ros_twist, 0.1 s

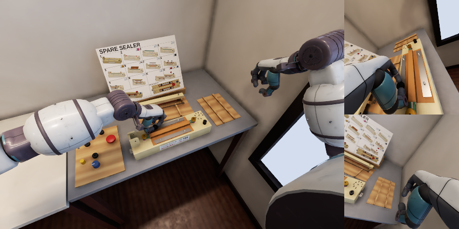R 471 -558 1080, 0 -1 -100, 97 -25 1, 10, tips 24 37 133, 26 80 136, 9 55 92. L 605 -144 885, 0 -1 -100, -37 93 -1, 7, tips 25 -38 132, 26 -76 135, 9 -55 90. Base. Head -24 48. Camera 154 -32 1496, 61 -27 -75, -41 -91 0

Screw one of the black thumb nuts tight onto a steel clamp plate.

right_twist: {linear: {x: 0.000, y: 0.000, z: 0.000}, angular: {x: 0.00, y: 0.00, z: 0.00}}
right_gripper: {position: 0.010}
right_thumb: {thumb_x: 0.000, thumb_y: 0.000, thumb_z: 0.000}
right_index: {index_x: 0.000, index_y: 0.000, index_z: 0.000}
right_middle: {middle_x: 0.000, middle_y: 0.000, middle_z: 0.000}
left_twist: {linear: {x: 0.007, y: -0.003, z: 0.002}, angular: {x: 0.00, y: 0.00, z: -0.42}}
left_gripper: {position: 0.000}
left_thumb: {thumb_x: 0.003, thumb_y: -0.010, thumb_z: 0.002}
left_index: {index_x: 0.001, index_y: 0.012, index_z: -0.007}
left_middle: {middle_x: 0.000, middle_y: 0.000, middle_z: -0.018}
cmd_vel: {linear: {x: 0.000, y: 0.000}, angular: {z: 0.00}}
head: {pan: 0.00, tilt: 0.00}
